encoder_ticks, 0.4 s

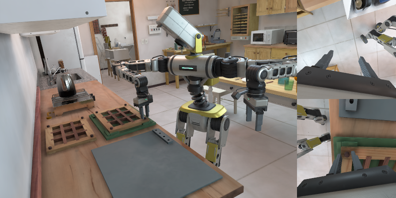R joints 92 51 -102 130 84 -82 -7, 327 -168 56, 0 -1 -100, 100 -7 0, 30. L joints 80 102 -74 126 -85 94 -25, 280 417 132, 0 0 -100, -76 -65 0, 80. Torso joints 453. Base. Camera 1136 668 544, -68 -66 -32, -67 73 -10
3095,2632,890,3523,3008,1119,1966,30,2961,3204,1203,3476,1085,3117,1761,80,453,0,0,2048

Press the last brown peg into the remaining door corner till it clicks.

3170,2631,969,3593,3134,1053,2029,80,2961,3204,1203,3476,1085,3116,1761,80,453,0,0,2048
